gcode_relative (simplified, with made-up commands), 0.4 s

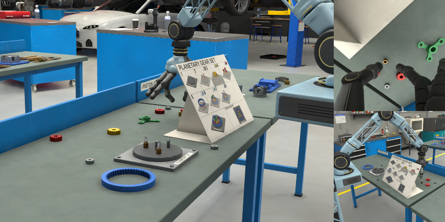R 755 -164 946, 0 0 -100, 61 80 0, 35, tips 0 -30 176, 30 125 157, 0 28 178, -30 125 157. Camera -345 1546 1351, 55 -81 -22, -82 -57 3

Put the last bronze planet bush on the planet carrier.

G91 G1 X2.0 Y-17.9 Z-15.4 A0.3 B0.2 C-1.1 S36.0
